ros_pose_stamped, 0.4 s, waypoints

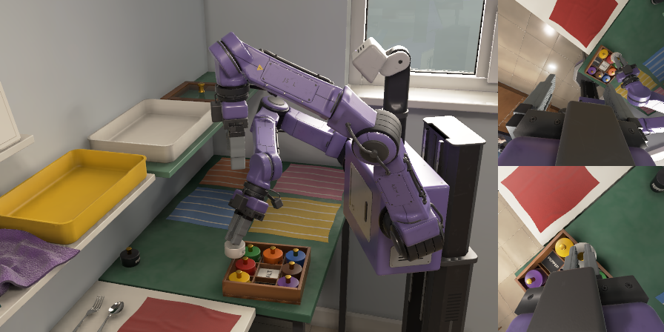R 475 15 902, 48 32 -82, 56 -83 0, 14. L 474 215 1231, 0 0 -100, 0 -100 0, 94. Base. Camera 557 1340 1709, -9 -91 -41, -99 11 -3
right_pose: {position: {x: 0.4752, y: 0.0148, z: 0.9021}, orientation: {x: -0.911, y: -0.280, z: -0.290, w: 0.088}}
right_gripper: {position: 0.0144}
left_pose: {position: {x: 0.4738, y: 0.2147, z: 1.2310}, orientation: {x: 1.000, y: 0.000, z: 0.000, w: 0.000}}
left_gripper: {position: 0.0940}
base: {forward: 0.0000, left: 0.0000, turn_left: 0.000}

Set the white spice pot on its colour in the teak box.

right_pose: {position: {x: 0.3925, y: 0.0358, z: 0.8915}, orientation: {x: -0.897, y: -0.323, z: -0.284, w: 0.103}}
right_gripper: {position: 0.0003}
left_pose: {position: {x: 0.4738, y: 0.2147, z: 1.2310}, orientation: {x: 1.000, y: 0.000, z: 0.001, w: 0.000}}
base: {forward: 0.0002, left: 0.0000, turn_left: 0.001}
